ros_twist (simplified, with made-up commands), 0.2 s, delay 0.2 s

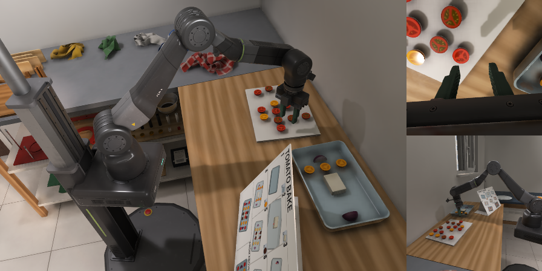R 659 203 100, -7 -7 -99, 73 -68 0, 44. Base. Camera 540 -705 938, -17 69 -71, 99 11 -13

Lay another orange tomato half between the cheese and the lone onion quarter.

twist: {linear: {x: -0.144, y: 0.132, z: -0.038}, angular: {x: -0.09, y: 0.00, z: 0.53}}
gripper: {position: 0.044}
cmd_vel: {linear: {x: 0.000, y: 0.000}, angular: {z: 0.00}}
